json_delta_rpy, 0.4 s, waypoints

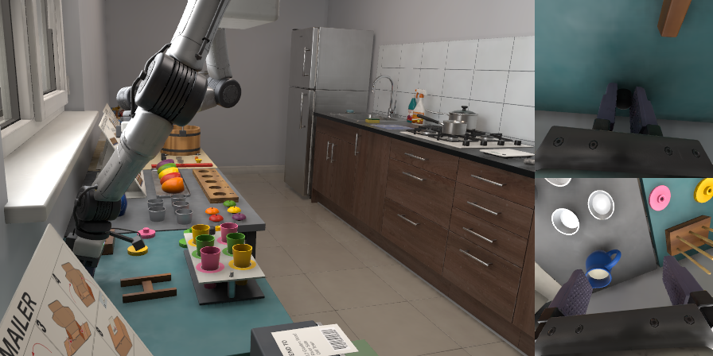R 244 -183 985, 1 15 -99, 18 97 15, 94. L 364 227 799, 22 -2 -97, 10 100 1, 20. Base. Camera 265 1199 1262, -30 -92 -24, -95 30 4

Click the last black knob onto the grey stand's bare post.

{"left": {"position": {"x": -23.5, "y": 8.9, "z": 26.4}, "rotation": {"roll": 0.0, "pitch": 0.0, "yaw": -1.0}, "grip": 0.12}}
